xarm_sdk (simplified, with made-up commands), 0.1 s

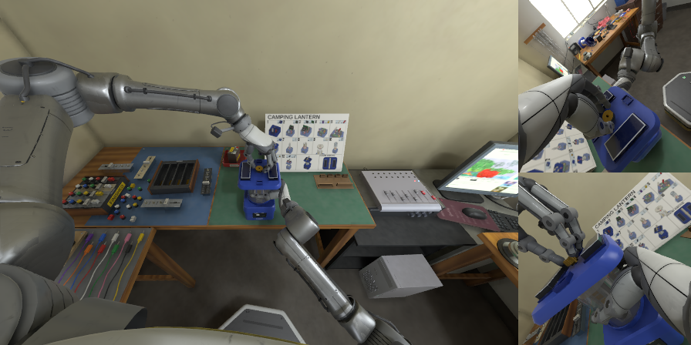R 563 72 164, 31 92 -23, 95 -32 0, 88, tips 10 -1 134, 25 103 136, 7 103 135, -11 104 131. L 563 71 264, 0 2 -100, 14 99 2, 27, tips 15 -29 134, 26 -72 135, 7 -72 135, -11 -43 70. Base. Head 8 46. Camera 135 13 683, 69 10 -72, 14 -99 0
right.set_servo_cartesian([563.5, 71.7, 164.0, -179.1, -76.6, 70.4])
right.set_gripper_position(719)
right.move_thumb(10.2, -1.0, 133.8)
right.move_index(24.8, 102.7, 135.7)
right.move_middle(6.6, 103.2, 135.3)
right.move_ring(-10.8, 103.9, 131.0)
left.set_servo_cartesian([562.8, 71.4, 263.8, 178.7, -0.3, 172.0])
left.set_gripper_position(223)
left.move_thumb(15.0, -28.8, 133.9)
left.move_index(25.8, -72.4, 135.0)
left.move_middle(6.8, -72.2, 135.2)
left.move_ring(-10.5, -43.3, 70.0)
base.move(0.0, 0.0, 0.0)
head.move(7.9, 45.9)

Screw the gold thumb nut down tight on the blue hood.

right.set_servo_cartesian([563.5, 72.0, 163.8, -178.9, -76.5, 70.2])
right.set_gripper_position(600)
right.move_thumb(9.2, 24.0, 133.8)
right.move_index(24.1, 91.6, 136.8)
right.move_middle(6.4, 95.9, 135.2)
right.move_ring(-10.6, 98.9, 132.0)
left.set_servo_cartesian([562.0, 70.3, 265.0, 179.6, 0.3, 193.0])
left.move_thumb(15.3, -28.8, 134.0)
left.move_index(25.9, -72.2, 135.3)
left.move_middle(6.8, -71.6, 135.1)
left.move_ring(-10.6, -43.3, 70.1)
